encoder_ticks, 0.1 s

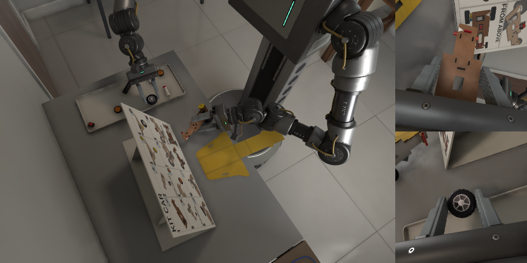R joints 65 41 -88 98 -37 2 -115, 530 -111 66, 13 70 -70, 96 -27 -9, 42. L joints 12 35 -68 121 27 -38 -79, 448 77 50, 77 -50 -40, 22 -37 90, 59. Torso joints 766. Base. Camera 801 436 1032, -31 -31 -90, -79 61 6
2785,2519,1052,3162,1623,2075,744,42,2185,2445,1274,3430,2353,1612,1149,59,766,0,0,2048

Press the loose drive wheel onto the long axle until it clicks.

2759,2536,1058,3261,1665,2049,820,36,2184,2444,1274,3429,2353,1613,1149,57,767,0,0,2048
